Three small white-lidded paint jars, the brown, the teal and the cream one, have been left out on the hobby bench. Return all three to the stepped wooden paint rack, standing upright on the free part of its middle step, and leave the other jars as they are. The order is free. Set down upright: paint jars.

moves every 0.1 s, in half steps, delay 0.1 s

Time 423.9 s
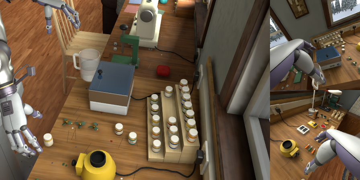C541 R433670386534592519514515402106t516488636i528615637m506616638r482616634 L432647512528591471404529498105t517512636i528385637m506384638r482384634

hold
Lm500501500
Lm500519500r501510502
Lm500542495r504541499
Lm500563476r506568479
Li500501500m500557461r505566459
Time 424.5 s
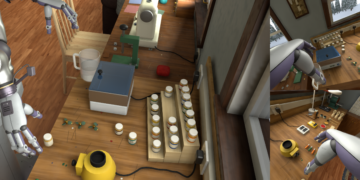C541 R433670386534592519514515402106t516488636i528615637m506616638r482616634 L432647512528591471404529498094t517512636i528385637m506417636r485413635

Lr503539464
Lr501514481
Lm500503495r500505490
Li500501500r500503492
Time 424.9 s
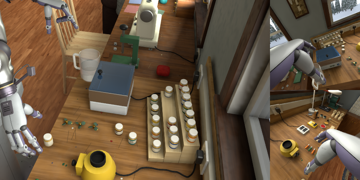C541 R433670386534592519514515402106t516488636i528615637m506616638r482616634 L432647512528591471404529498071t517512636i528386637m506463599r489467596

L503504496497502504500t500494501i499509501
L507512492493504508500t500489501i499514501
L514522484487508511500t500487501i499514501r500500499
L520532473484514512500t500488500i499511500
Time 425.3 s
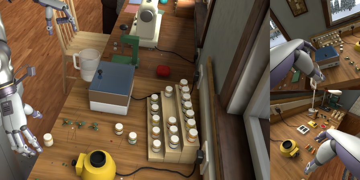C541 R433670386534592519514515402106t516488636i528615637m506616638r482616634 L433648511524591467403525499056t517504637i527398638m505463599r489469589

L527544460481520511500t500489500i499511500
L532552447477524507500t500489500i499510500
L536556440471522501500t500498500i500499500
L537560435469516495500t500488500i499511499m500501498r500501498
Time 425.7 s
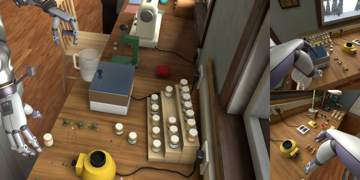C541 R433670386534592519514515402106t516488636i528615637m506616638r482616634 L439658500511586450403519511036t517490637i526411639m506464599r489469588

L534550446474510493500t500498500i500504500m500501500r500500499
L521534465481504494500t500497500m500500501r500500501
L511522477487498495500t500493499i499507499m500499500r500500499
L507518479489496496500t500498500i500499500m500499500r500500501
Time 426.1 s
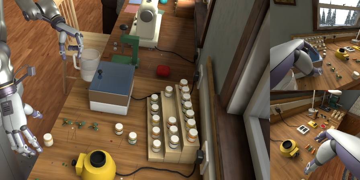C541 R433670386534592519514515402106t516488636i528615637m505616638r482616634 L445667489511576436404526514029t517485637i526415638m506464599r489470588

L508518476492496497500
L508518476492496497500r500500501
L507518479490498498500
L507526468486496498500
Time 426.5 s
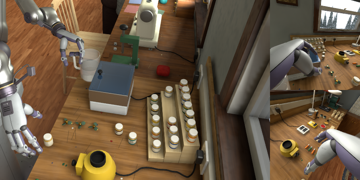C541 R433670386534592519514515402106t516488636i528615637m506616638r482616634 L447671484515571431405529509028t517483637i526414638m506463598r489470588

L508544443481486498500
L504558425480476501500
L491560422484470503500
L479556421489468505500
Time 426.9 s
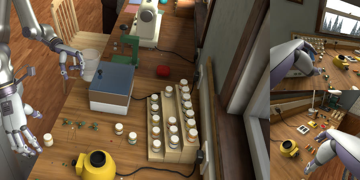C541 R433670386534592519514515402106t516488636i528615637m505616638r482616634 L448680471524561424405529494028t517483637i526414638m505463598r489470588

L471550421495468507500
L461544419499468507500
L450542415503468505500
L444542416505466506500
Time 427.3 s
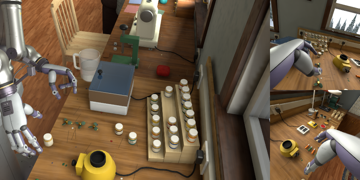C541 R433670386534592519514515402106t516488636i528615637m506616638r482616634 L441691453538560430408524470028t517483637i526414638m506463598r489470588

L438542419506466508500
L437540426506468508500
L444536440505474511500
L454530451502480513500
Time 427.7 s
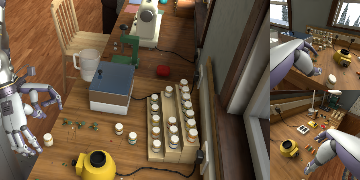C541 R433670386534592519514515402106t516488636i528615637m505616638r482616634 L428700437551565443416521449028t517483637i526414638m505463598r489470588

L465520464498486510500
L477512476499490507500
L489504487
L497502495499500503500
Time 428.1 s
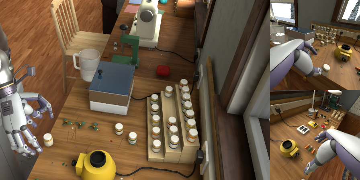C541 R433670386534592519514515402106t516488636i528615637m506616638r482616634 L421704430552568449421516441028t517483637i526414638m506463598r489470588

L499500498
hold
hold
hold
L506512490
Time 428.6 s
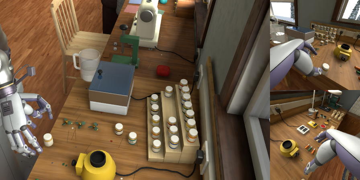C541 R433670386534592519514515402106t516488636i528615637m506616638r482616634 L421704429551568448421515441028t517483637i526414638m505463598r489470588

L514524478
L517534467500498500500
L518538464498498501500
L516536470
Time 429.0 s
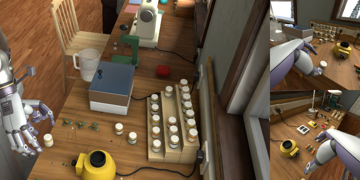C541 R433670386534592519514515402106t516488636i528615637m506616638r482616634 L424709424552568449421515440028t517483637i526414638m505463598r489470588

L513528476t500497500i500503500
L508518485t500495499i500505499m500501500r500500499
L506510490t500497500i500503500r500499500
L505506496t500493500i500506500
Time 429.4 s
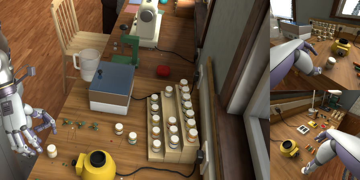C541 R433670386534592519514515402106t516488636i528615637m506616638r482616634 L426715420552568448421514440022t517480637i525418638m505464598r489470588

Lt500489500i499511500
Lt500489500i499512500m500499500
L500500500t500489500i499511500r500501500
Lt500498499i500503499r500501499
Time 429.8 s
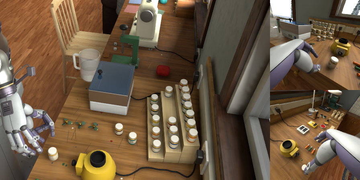C541 R433670386534592519514515402106t516488636i528615637m505616638r482616634 L427715419552568448421514440006t517469637i524430638m506464598r489469588

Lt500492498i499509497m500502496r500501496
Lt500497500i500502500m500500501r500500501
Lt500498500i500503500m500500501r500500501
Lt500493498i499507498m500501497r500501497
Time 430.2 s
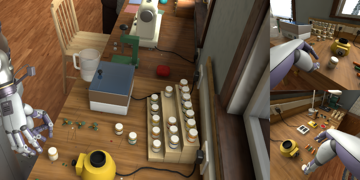C541 R433670386534592519514515402106t516488636i528615637m506616638r482616634 L427715419552568448421514440000t517463636i524437637m505464597r489470586

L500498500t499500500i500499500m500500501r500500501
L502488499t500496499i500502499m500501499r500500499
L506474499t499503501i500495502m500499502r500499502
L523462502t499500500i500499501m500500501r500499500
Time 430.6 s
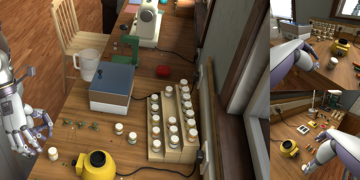C541 R433670386534592519514515402106t516488636i528615637m506616638r482616634 L427713419552568448421514440000t517461636i523438636m505464597r489470587

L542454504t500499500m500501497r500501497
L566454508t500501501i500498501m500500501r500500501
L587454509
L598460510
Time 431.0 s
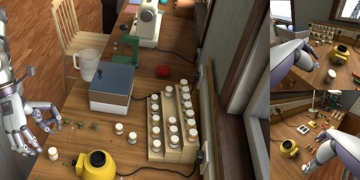C541 R433670386535592519514515402106t516488636i528615637m506616638r482616634 L439704420552568448421514440000t517463637i524436638m505464597r489470587

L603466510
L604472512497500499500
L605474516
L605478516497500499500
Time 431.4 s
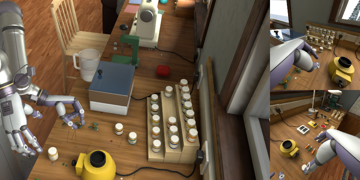C541 R433670386535592519514515402106t516488636i528615637m505616638r482616634 L461696423552568448421514440000t517464637i524435638m506464598r489469588

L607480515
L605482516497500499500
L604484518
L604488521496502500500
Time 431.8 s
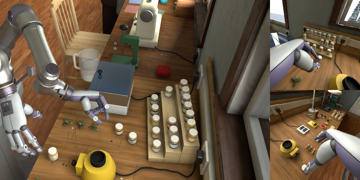C541 R433670386535592519514515402106t516488636i528615637m505616638r482616634 L484692426552567447421514440000t517464637i524435638m506464598r489469588

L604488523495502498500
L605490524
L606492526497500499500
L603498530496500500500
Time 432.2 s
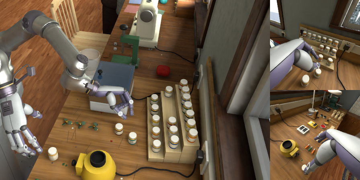C541 R433670386535592519514515402106t516488636i528615637m506616638r482616634 L508689431552566445421513440000t517464637i524435638m505464598r489469588

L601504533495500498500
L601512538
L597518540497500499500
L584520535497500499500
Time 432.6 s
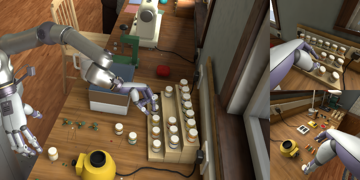C541 R433670386535592519514515402106t516488636i528615637m505616638r482616634 L530690439552564444421512440000t517464637i524435638m505464598r489469588

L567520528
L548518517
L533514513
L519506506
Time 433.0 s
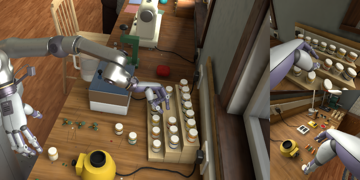C541 R433670386535592519514515402106t516488636i528615637m505616638r482616634 L542693445552564444421512440000t517464637i524435638m506464598r489469588

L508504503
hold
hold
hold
